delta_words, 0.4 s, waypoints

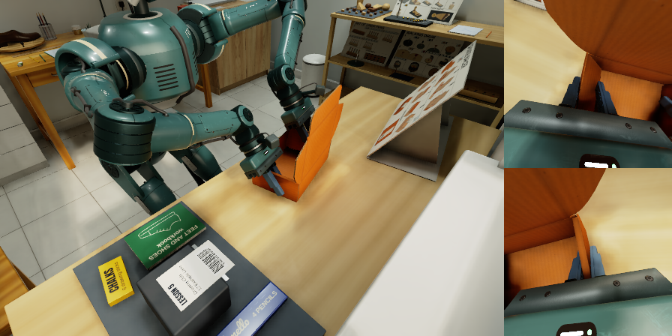R 69 517 528, 52 78 -35, -57 1 -82, 10. L 175 488 698, 47 83 -31, -54 -1 -84, 30. Base. Camera 1339, -1 64 76, 100 1 0

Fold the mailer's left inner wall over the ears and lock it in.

R right 1 down 8 near 1 tipnear 1 tipright 1 close 2 L right 3 down 16 away 6 tipnear 3 tipright 5 close 10 B500500500
